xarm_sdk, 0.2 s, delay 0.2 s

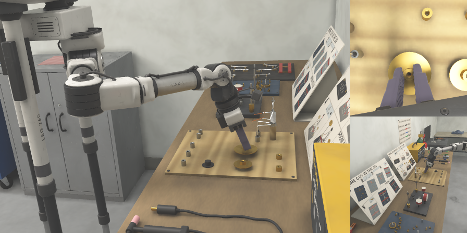R 748 -74 31, 33 7 -94, 24 -97 1, 16. Base. Camera 854 -1147 521, -26 90 -34, 97 25 -8
arm.set_servo_cartesian([748.4, -74.5, 31.4, 179.6, -19.9, 13.9])
arm.set_gripper_position(124)
base.move(0.0, 0.0, 0.0)

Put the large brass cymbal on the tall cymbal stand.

arm.set_servo_cartesian([747.4, -57.4, 112.8, 179.6, -20.0, 13.9])
arm.set_gripper_position(0)
